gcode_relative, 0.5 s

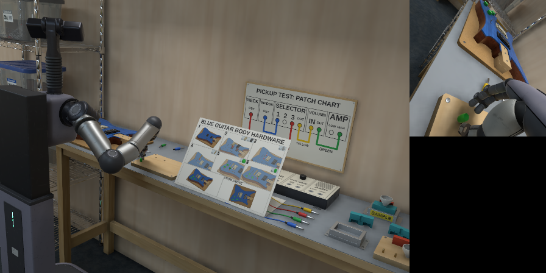R 306 -271 46, 0 1 -100, 44 90 0, 25, tips 12 20 104, 20 58 106, 5 58 105, -8 34 55. Base. Camera -936 -1417 655, 80 52 -28, 56 -82 8

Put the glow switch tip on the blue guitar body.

G91 G1 X-0.6 Y0.2 Z-4.4 A0.0 B0.0 C0.0 S25.3
